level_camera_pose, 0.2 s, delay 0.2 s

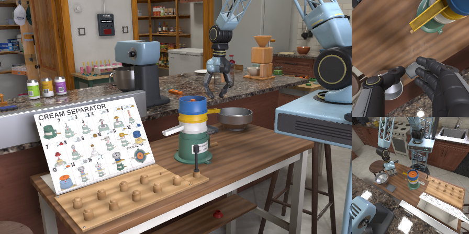R 187 343 1568, -6 100 0, -100 -6 2, 24, tips 0 -25 175, 30 23 178, 0 23 178, -30 23 178. Base. Camera 573, -1 28 96, 100 3 0
R547586642494600500400494502024t500500500i500500500m500500500r500500500 B500500500

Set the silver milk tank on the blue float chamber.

R559596661494600501400494502025
